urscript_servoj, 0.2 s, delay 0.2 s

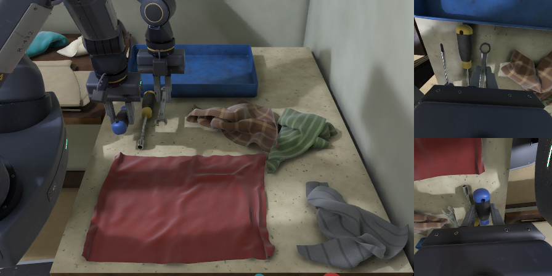R joints -35 52 19 111 -45 32 8, 296 135 64, 3 20 -98, -99 15 0, 33. L joints 5 29 -1 117 -28 36 -79, 395 230 59, -1 -7 -100, 99 -12 0, 12. Torso joints 489. Base. Camera 398 -712 611, 9 80 -59, 99 -11 0
servoj([-0.6187, 0.9138, 0.3393, 1.9316, -0.7897, 0.5654, 0.1361]) # right
rq_move(179) # right
servoj([0.0886, 0.5105, -0.0098, 2.0453, -0.4846, 0.6248, -1.3875]) # left
rq_move(227) # left
set_torso([0.489])
set_base([0.000, 0.000, 0.0000])

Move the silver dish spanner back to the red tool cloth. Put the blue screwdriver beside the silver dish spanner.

servoj([-0.4828, 0.7791, 0.3598, 2.0891, -0.8079, 0.5390, 0.0629]) # right
rq_move(197) # right
servoj([-0.0466, 0.5238, 0.0019, 2.0545, -0.4796, 0.6442, -1.2366]) # left
rq_move(236) # left
